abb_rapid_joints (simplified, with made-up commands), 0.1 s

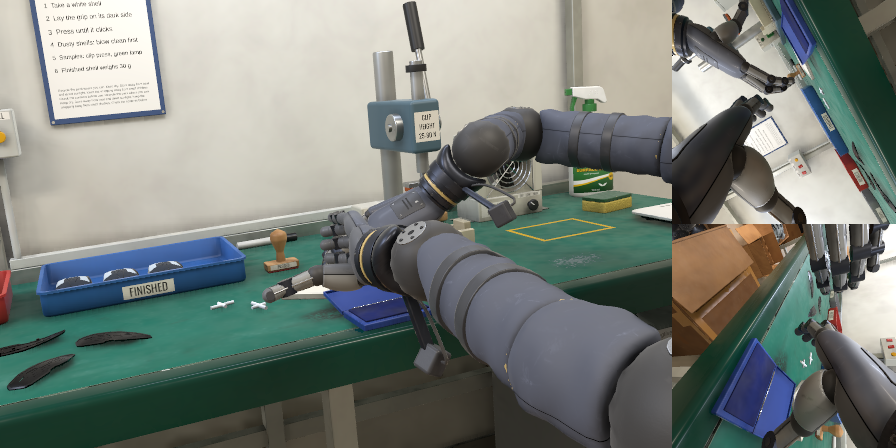R joints 97 18 -88 113 -130 85 -139, 517 23 806, 37 -33 -87, 70 72 3, 96, tips 15 -36 106, 21 129 107, 4 130 109, -13 130 105, -30 122 87. L joints 62 78 -62 131 27 -20 -25, 552 221 870, 99 5 -16, -6 100 -1, 96, tips 15 36 107, 21 -129 107, 4 -130 109, -13 -130 105, -30 -122 87. Torso joints 430. Camera 174 891 1076, 42 -89 -20, -91 -41 -9
T_ROB_R: MoveAbsJ [96.7,17.9,-87.6,112.7,-129.7,85.2,-138.9], v10, fine, tool0;
T_ROB_R: g_MoveTo 96.0;
T_ROB_R: Set_thumb [15.1,-36.1,106.5];
T_ROB_R: Set_index [21.0,129.3,107.2];
T_ROB_R: Set_middle [3.8,129.6,108.8];
T_ROB_R: Set_ring [-12.7,129.9,104.8];
T_ROB_R: Set_little [-30.1,122.2,86.9];
T_ROB_L: MoveAbsJ [61.6,78.3,-62.4,131.2,26.9,-20.2,-25.0], v10, fine, tool0;
T_ROB_L: g_MoveTo 96.0;
T_ROB_L: Set_thumb [15.2,36.0,106.7];
T_ROB_L: Set_index [21.0,-129.1,107.3];
T_ROB_L: Set_middle [3.9,-129.9,108.8];
T_ROB_L: Set_ring [-12.7,-130.3,104.8];
T_ROB_L: Set_little [-30.0,-122.2,86.9];
Set_torso [429.8];

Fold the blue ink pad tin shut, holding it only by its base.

T_ROB_R: MoveAbsJ [95.1,18.1,-89.3,113.4,-132.0,84.3,-137.8], v100, fine, tool0;
T_ROB_R: Set_thumb [15.1,-29.1,113.5];
T_ROB_R: Set_index [21.0,128.3,108.2];
T_ROB_R: Set_middle [3.8,128.6,108.8];
T_ROB_R: Set_ring [-12.7,124.9,109.8];
T_ROB_R: Set_little [-29.1,120.2,88.9];
T_ROB_L: MoveAbsJ [53.8,79.7,-58.5,128.8,18.0,-9.1,-21.0], v400, fine, tool0;
T_ROB_L: Set_thumb [15.2,27.3,114.3];
T_ROB_L: Set_index [21.0,-129.1,108.3];
T_ROB_L: Set_middle [3.9,-128.9,108.8];
T_ROB_L: Set_ring [-12.7,-124.3,109.8];
T_ROB_L: Set_little [-29.0,-120.2,88.9];
